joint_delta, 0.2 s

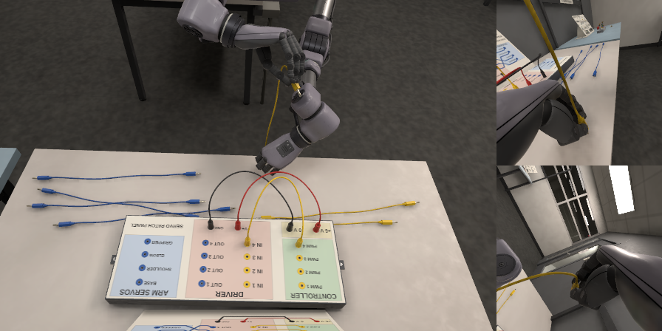R joints 73 -9 65 59 -85 -69, 714 23 397, 51 52 -68, -16 84 52, 4, tips 15 35 124, 21 56 126, 5 53 125, -11 48 122, -29 50 109. L joints 56 -14 46 31 -84 -33, 659 -5 43, -26 -24 -94, -62 78 -3, 6, tips 15 -35 124, 21 -57 125, 5 -55 125, -11 -51 121, -29 -52 110. Torso joints 354. Base. Camera 1288 -82 839, -61 3 -79, -1 100 4

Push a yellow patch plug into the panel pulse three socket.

R492501507485496521496t504520492i498481492m500498499r500500500l500501500 L503498513499484513494t502485495i499508497m500504498r501500500l500500500 B500500500
